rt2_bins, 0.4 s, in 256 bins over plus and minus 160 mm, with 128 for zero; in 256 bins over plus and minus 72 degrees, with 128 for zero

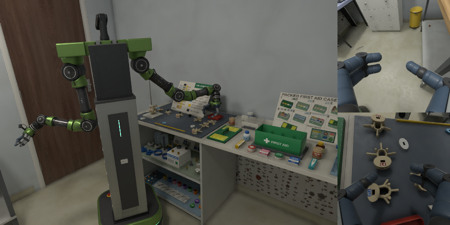R -10 -716 884, -14 69 -71, 87 43 24, 58, tips 0 -38 136, 12 37 137, -12 37 137. L 112 671 863, -65 59 -48, 75 62 -24, 42, tips 0 30 129, 12 -29 131, -12 -29 130. Base. Camera -1550 104 1507, 90 -29 -32, -32 -94 -6

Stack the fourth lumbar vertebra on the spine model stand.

0 111 139 123 139 138 131 138 128 128 128 128 128 128 128 128 128 128 128 128 128 128 128 169 128 128 128 128 128 128 128 128 128 128 128 128
